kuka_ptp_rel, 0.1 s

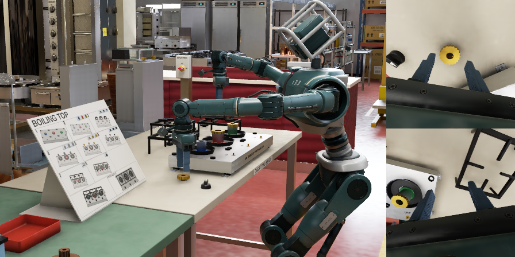R joints 125 72 -107 111 -74 102 38, 386 -351 1009, 0 0 -100, 1 -100 0, 65. L joints 92 41 -96 62 -86 87 38, 582 327 871, -1 0 -100, 29 -96 0, 58. Torso joints 315. Base. Camera 659 2233 1362, -6 -98 -18, -100 6 0

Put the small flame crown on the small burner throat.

R: PTP_REL {A1 -0.01, A2 0.12, A3 0.03, A4 -0.05, A5 -0.08, A6 0.09, A7 -0.16}
L: PTP_REL {A1 -0.03, A2 0.03, A3 0.00, A4 -0.04, A5 0.01, A6 -0.02, A7 -0.07}
